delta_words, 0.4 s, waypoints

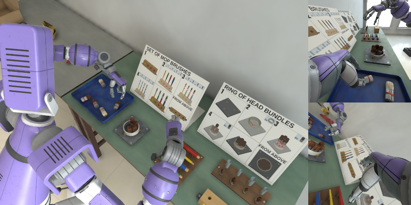R 93 891 546, 25 88 40, -11 -39 91, 96, tips 15 -12 123, 21 106 124, 4 106 125, -13 107 122. L -202 990 842, -14 86 -49, -96 0 27, 19, tips 15 -23 124, 15 -71 125, 7 -43 74, -10 -40 66. Base. Camera 1062, 0 78 63, 100 0 0

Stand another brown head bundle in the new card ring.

R right 0t500500500i500500500r500500500 L left 1 down 31 near 1 tipaway 0 open 3t500502500i500498500m500500499r500500500
